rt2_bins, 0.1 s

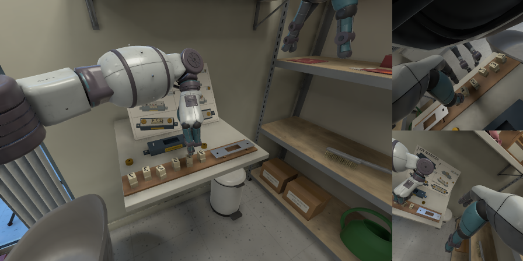R 593 -407 371, 0 0 -100, 100 0 0, 119, tips 21 -14 152, 30 130 154, 6 130 155. L 694 -136 84, 0 0 -100, 100 -6 0, 19, tips 21 -30 153, 23 -86 155, 9 -54 93. Camera 265 -27 399, 82 -26 -51, -30 -96 0

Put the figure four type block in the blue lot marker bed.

0 128 128 128 128 128 128 0 128 128 128 128 128 128 128 128 128 126 128 122 128 128 128 212 128 128 128 128 128 128 128 128 128
